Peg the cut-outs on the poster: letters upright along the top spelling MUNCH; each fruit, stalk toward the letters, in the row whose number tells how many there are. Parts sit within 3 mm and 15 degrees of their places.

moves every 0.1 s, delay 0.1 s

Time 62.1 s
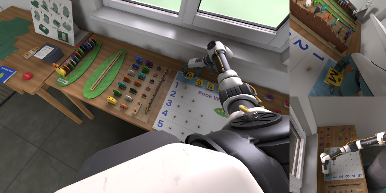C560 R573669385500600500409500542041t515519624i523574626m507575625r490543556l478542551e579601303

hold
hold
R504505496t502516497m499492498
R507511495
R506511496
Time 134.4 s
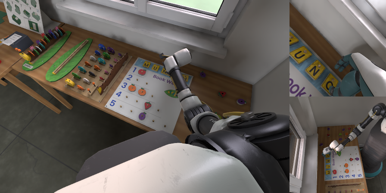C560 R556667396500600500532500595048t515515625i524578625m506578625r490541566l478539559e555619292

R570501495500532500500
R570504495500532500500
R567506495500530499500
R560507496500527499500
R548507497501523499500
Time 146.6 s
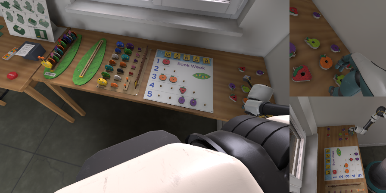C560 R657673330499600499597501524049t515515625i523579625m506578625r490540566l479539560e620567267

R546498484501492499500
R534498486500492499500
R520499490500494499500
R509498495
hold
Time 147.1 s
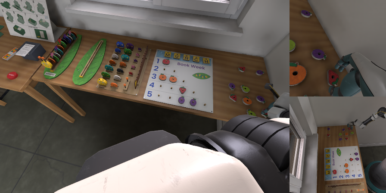C560 R676674324500600500594500535048t515515625i523579625m506578625r490540566l479539560e619572262

R498497500500500500500
R497497499
hold
hold
hold
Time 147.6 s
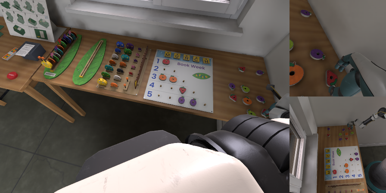C560 R676674324500600500594500535048t515515625i523579625m506578625r490540566l479539560e619573262

hold
R497496500
R497495500
R497495499
hold
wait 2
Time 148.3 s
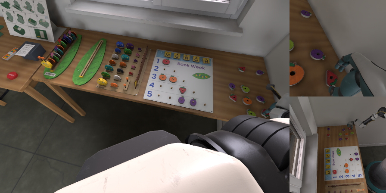C560 R676673324500600500594500535048t515515625i523579625m506578625r490540566l479539560e619571263

R499502500500501500500
R498507500
R498511499500501500500
R497511499t500505500i500495500m500495500
R497509499
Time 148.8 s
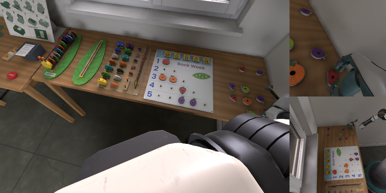C560 R676677324500600500594500534048t515515625i523579625m506578625r490540566l479539560e616580261

R497505499t500505500i500495500m500495500
Rt500505500i500495500m500495500
Ri500495500m500495500
Rt500499500i500498500m500500499
Rt500506499i500498499m500498499l500500499
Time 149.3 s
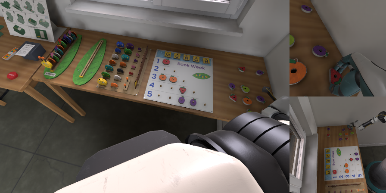C560 R676680325500600500594500534037t515520625i523572626m506572626r490540566l479539560e615583261

Rt501513497i500495498m500495498r500500497l500500498
Rt501518496i499493498m500492498l501500497
Rr500500497
R499493500i499493499r500500497l501501497
R499486500500500499500r500500497
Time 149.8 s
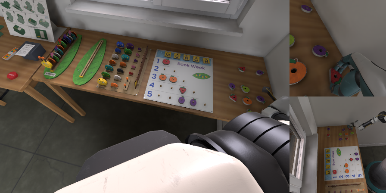C560 R676680324500600500594500534035t515521624i523571625m506572625r490540562l479539557e615583261

R497479506500498499500r500500497l500500498
R493476516500493499500r500500497l500500498
R489476529500486500500
R486476540500480500500r500501498l500501498
R481480545500477500500
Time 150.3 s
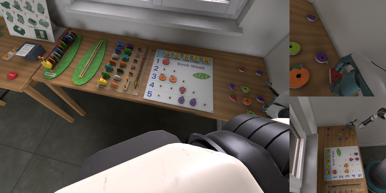C560 R673671333500600500589500546035t515522624i523572625m506572625r490540558l479540553e618572266

R475486545500476500500
R467493543500475500500r499501499l500501499
R459496541500474500500
R451497539500474499500
R445497536500473499500r500502499l500501499
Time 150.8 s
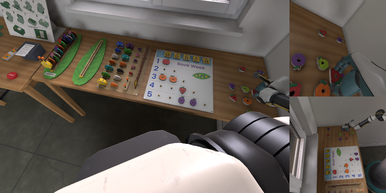C560 R661667352500600500565500576035t515522624i523572625m506572625r490541557l478541552e616576270

R440498533500471500500
R438498529500470500500
R436498525500470500500
R436498522500471500500
R436498520500471500500
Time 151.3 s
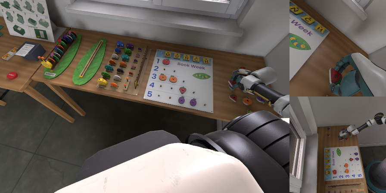C560 R633667369501600500522500597035t515522624i523572625m506572625r490543556l478542551e612584273

R438498518500471500500
R442498516500471500500
R444498516500470500500
R446499516499470500500
R446499516499469500500
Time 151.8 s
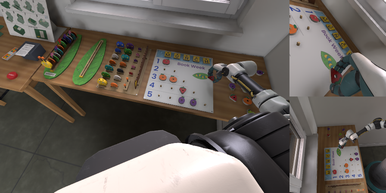C560 R604667378501600500473500596035t515522624i523572625m506572625r490543556l478542551e605593279

R445499514500467500500
R442498511500466500500
R437498506500464500500
R434498498500464500500
R433499491500464500500
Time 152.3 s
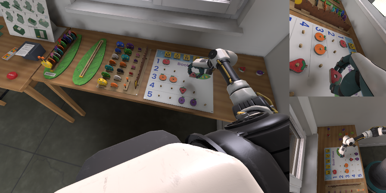C560 R572667384500600499422501562035t515522624i523572625m506572625r490543556l478542551e584605294

R434499486500465500500
R436499484500465500500
R438500482500464500500
R445503482500466500500
R456506482499470500500
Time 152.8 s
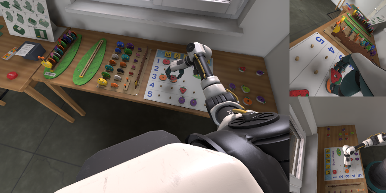C560 R541668377501600500400501505035t515522624i523572625m506572625r490543556l478542551e563611301

R468508484499475500500
R478508487500481500500
R485506490500488500500
R493503495500495500500
R498500498
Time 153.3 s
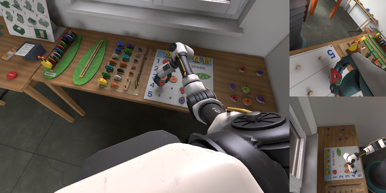C560 R528672372501600500404501472035t515522624i523572625m506572625r490543556l478542551e553612304

R501498499500500500500
R500498499
hold
R501501498
R502503498
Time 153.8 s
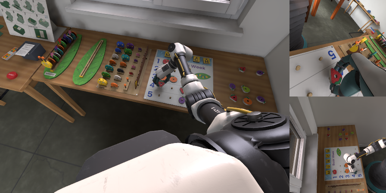C560 R528673371500600500404500471035t515522624i523572625m506572625r490543556l478542551e552611304

R502506498
R501507498
R500508498
R500507499t502512498i500494499m499494498
R500506499t501504500i500498500m500498500
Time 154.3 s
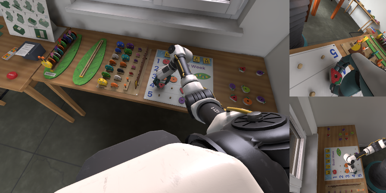C560 R529677371500600500404500471035t515522624i523572625m506572625r490543556l478542551e552611305

R500503499t500499500i500501500m500501500
Rt500497500i500503500m500503500
Rt500495500i500505500m500505500
Rt500495500i500506500m500506500r500500503l500498503
Ri500505500m500505500r500499504l500499503
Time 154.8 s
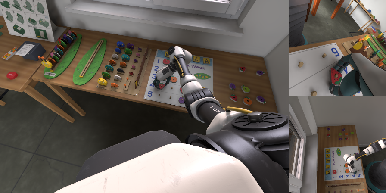C560 R529678371500600500404500471043t515517624i524576625m506576625r490543556l478542551e551611305

Ri500504500m500504500r500498507l501498505
Rr500499504l501499503
Ri500502500r500501503
R500500498i500501500r500500502l500500502
Rr500500502
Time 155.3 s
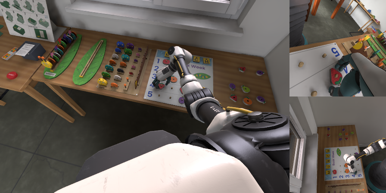C560 R529678371500600500404500471050t515515624i524580625m506580625r490541564l478540557e551611305

Rt500501500r500499503l500499503
R500500498t500505500i500498500m500498500r500499501
Rt501510499i500495500m500496500r500500498l501500499
Rt501513498i500493499m500494499l501501497
R500498498t500507499i500494500r500500497
R500490498m500497500r500500497l501501498
R503482496t500497501i500501501m500501501l500500498
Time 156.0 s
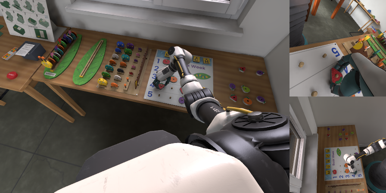C560 R529678371500600500404500471037t515523624i524575625m506575624r490541562l479540556e552611305

R511477489500498500500t500497501i500502500l500500499
R524478479500497500500i500501500r500500501l500500501
R536481469500496500500t500494500i500502500m500503500r500499505l500499504
R546485461500495500500t500495500i500502500
R536491468500495501500r500500502
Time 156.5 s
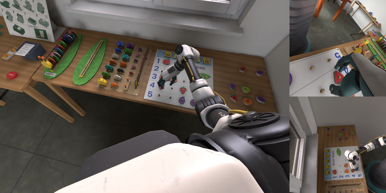C560 R540669362501600500406501467045t515517624i524577626m506578625r490540564l479539558e571613293

R518496484r500500501l500500501
hold
R498499500
hold
hold
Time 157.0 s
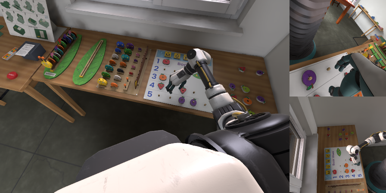C560 R546667356500600500407500464048t515515625i524578625m506579625r490540566l478539559e577612290

hold
R506498494500499500500
R513499488500498499500
R523499479500497499500
R530499474500496500500
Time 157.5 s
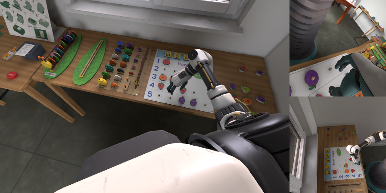C560 R550668353500600500407500462048t515515625i524578625m506579625r490540566l478539559e582611287

R536499469500496500500
R538499468500496500500
R539499467500495500500
R539499467500495500500
R538499467500495500500
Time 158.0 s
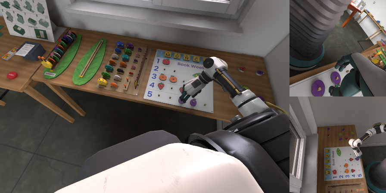C560 R568668338500600500411501455048t515515625i524578625m506579625r490540566l478539559e604595277

R537499468500495500500
R534499472499496500500
R530499476499496500500
R524500480
R517501484
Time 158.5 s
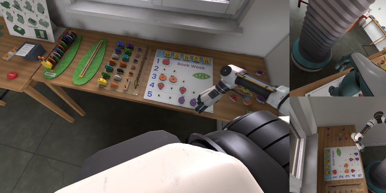C560 R585668324500600500414500449048t515515625i524578625m506579625r490540566l478539559e616574276

R509500491
R503499496
hold
hold
hold
B500499501
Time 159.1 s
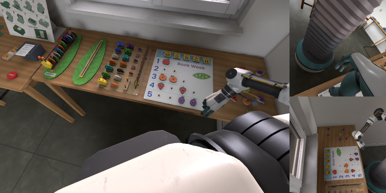C560 R589669321500600500414500448048t515515625i524578625m506579625r490540566l478539559e617570277

B499495502
B497490504
B496485506
B495480509
B494475511
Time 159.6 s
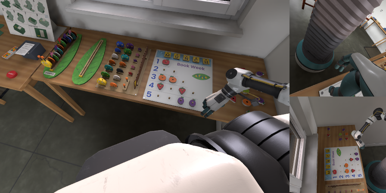C560 R590669321500600500414500448048t515515625i524578625m506579625r490540566l478539559e619571277

B492471513
B492467514
B491464516
B491462517
B490461517
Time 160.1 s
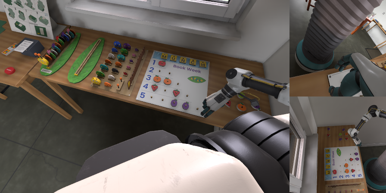C560 R589669321500600500414500448048t515515625i524578625m506579625r490540566l478539559e619570278

B490460517
B490459518
B490460518
R498498500 B490460517
B491463516
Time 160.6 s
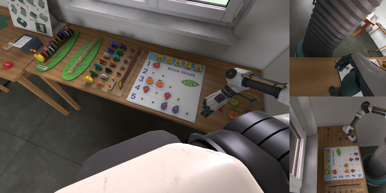C560 R589669321500600500414500448048t515515625i524578625m506579625r490540566l478539559e618570278

B492465515
B492469514
B493472512
B494477510
B495480509
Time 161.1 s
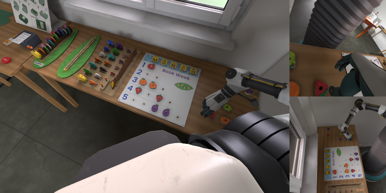C560 R588669321500600500414500448048t515515625i524578625m506579625r490540566l478539559e617570277

B496485507
B498491504
B499497501
hold
hold
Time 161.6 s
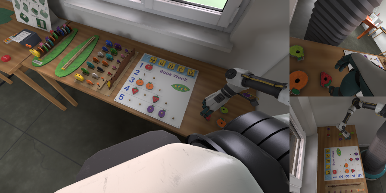C560 R588669321500600500414500448048t515515625i524578625m506579625r490540566l478539559e616570277

hold
hold
R504505499
R507511497
R507513496
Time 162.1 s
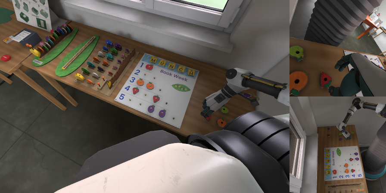C560 R590671321500600500414500448048t515515625i524578625m506579625r490540566l478539559e616574275

R507512497500500500500
R504510498
R501510499
R499509500
R499509500t500506500i500495500m500495500
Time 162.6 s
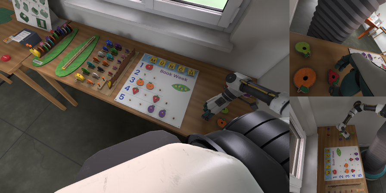C560 R592677320500600500414500448048t515515625i524578625m506579625r490540566l478539559e613583272

R499507500
R499504499i500495500m500495500
R499501500t500504500i500495500m500495500
Rt500504500i500495500m500495500
Rt500499500i500494500m501500500
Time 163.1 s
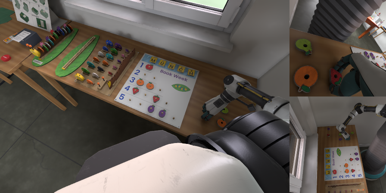C560 R592680320500600500414500448038t515519625i524572626m506572625r490540566l478539559e612586271

Rt500505499i500498499m500499499
Rt500511498i499496499m500496499r500501498l501501498
Rt501517496i499493498m499493498r500500497
Rt501517496m500493498r500500497l501500497
R499496499i499492499m500492498r500500497l500500498
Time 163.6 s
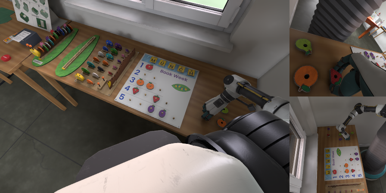C560 R592680320500600500414500448035t515521624i524571625m506571625r490540564l479540557e612586271

R499488499t501516497r500500497l500500498
R494481501500501500500i499491498r500500497l500500498
R485477505500503500500r500500497l500501498
R473477509500506500500
R462477513500508500500r500501497l500501498
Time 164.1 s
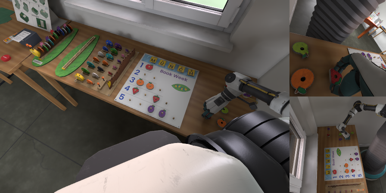C560 R590674321500600500414500450035t515521624i524570625m507571625r491540560l479540554e615578273

R453482515500510500500
R448488518500512500500
R446495518500513501500i499493499r499501499l500501499
R445497518501513501500
R444499518501512500500
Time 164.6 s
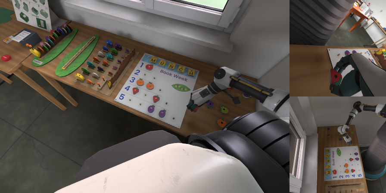C560 R568667328500600499406500466035t515521624i524570625m507571625r490541557l478541552e613583273

R444501519500512500500i499492498r500502499l500500499
R447504518500512500500
R453506516500511500500
R462507512500509500500
R471508509500507500500
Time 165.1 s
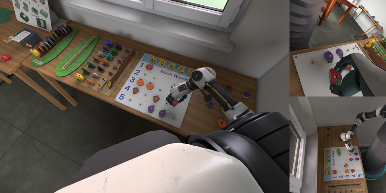C560 R541669338500600499401500487035t515521624i524571625m507571625r490543556l478542551e589613270

R482507506
R491504503
hold
hold
hold
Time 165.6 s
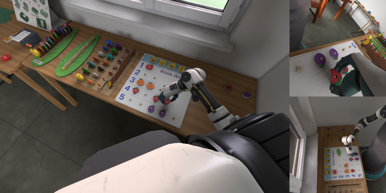C560 R534672340500600500400500492035t515521624i524571625m507571625r490543556l478542551e582617270

R499498499
R499499499
R499502499501501499500
R500506499
R500508499
R500508500
R499508500
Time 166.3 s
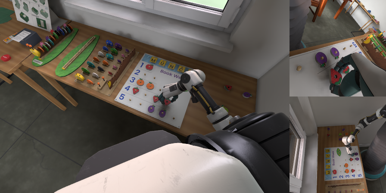C560 R535675340500600500400500492035t515521624i524571625m507571625r490543556l478542551e581618269

R499508500t500512498i500494499m499494498
R499506500t500504500i500498500m500498500
R499503500t500499500i500501500m500501500
R499501500t500497500i500503500m500503500
Rt500496500i500505500m500505500
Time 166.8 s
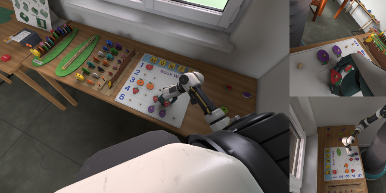C560 R535678340500600500400500492038t515519625i524571626m507572626r490543556l478542551e579619269

Rt500496500i500507500m500506500r500498504l501498504
Rt500498500i500507500m500506500l500499503
Ri500506500r500498507l501498506
R500495499r500499504l500499503
R499488499t500501500r500500504l500500503
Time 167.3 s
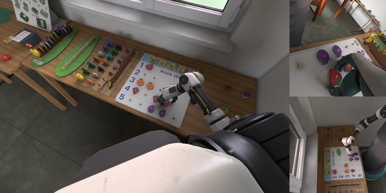C560 R535678340500600500400500492049t515515625i524579625m506579625r490541562l478539556e579619269

R505481500499500500500t500499500m500501500r500500502l500500502
R515479499i500499500r500500502
R531480497m500499500r500500502l501500502
R545483495m500499500
R556488495
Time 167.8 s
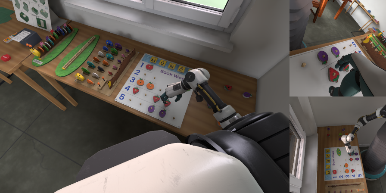C560 R543670339500600500400500492050t515515625i524580625m506580625r490541565l479539559e596607271

R561495495r500499500
R564499494
R565501494
R565501495
R565502495
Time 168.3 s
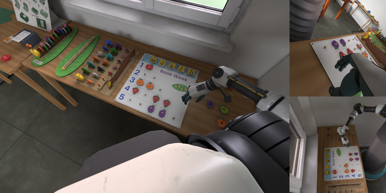C560 R574669337500600500400500492050t515515625i524580625m506579625r490540566l479539559e614579275

R565503494
R566505491500501500500
R561505490500502500500
R554504489500504499500
R543503489500504499500
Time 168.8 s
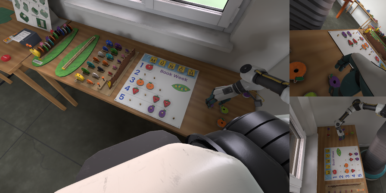C560 R606672333500600500400500495050t515515625i524580625m506579625r490540566l479539559e615575277

R533502491500504499500
R521501493500503500500
hold
R500499498
R498498500
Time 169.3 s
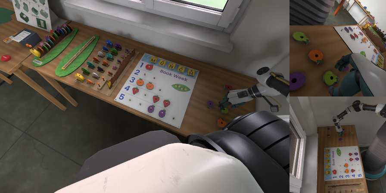C560 R619673330500600500400500500050t515515625i524580625m506579625r490540566l479539559e614577277

hold
R499498500
R498504499499500499500
R498510498
R497513498
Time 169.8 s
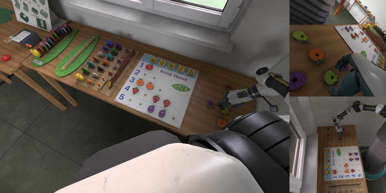C560 R618675330500600499400500500050t515515625i524580625m506579625r490540566l479539559e613580277

R498511499t500505500i500495500m500495500
R498508499
R498505499t500505500i500495500m500495500
Rt500505500i500495500m500495500
Ri500495500m500495500
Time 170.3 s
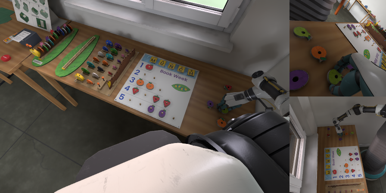C560 R618680330500600499400500500040t515519625i524574626m506573625r490540566l479539559e610586278

Rt500500499i500499500m500495500
Rt500504499i500498499m500499499
Rt501511498i499495499m500497499r500501498l500500498
Rt501517497i499492499m500495498r500500497
Rt501517497i499491499m499493498r500500497l501500497
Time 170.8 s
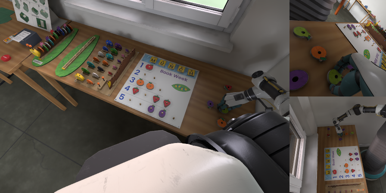C560 R618680330500600499400500500036t515521624i524573625m507571625r490540564l479540558e610586278

R499495499r500500497
R499487499501500499500m500492498r500500497l501501498
R494481503501501499500i499491498r500500497l500500498
R483478509501502500500m500493498r500500497l500500498
R469479518500504500500
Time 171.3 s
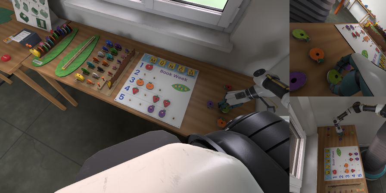C560 R616675331501600500400501501035t515521624i524573625m507571625r490540560l479540554e613578277

R456480526500506500500r500501497l500501498
R446484531500509500500
R439489533500512501500
R437493533501514501500r499501499l500501498
R436496532501515500500
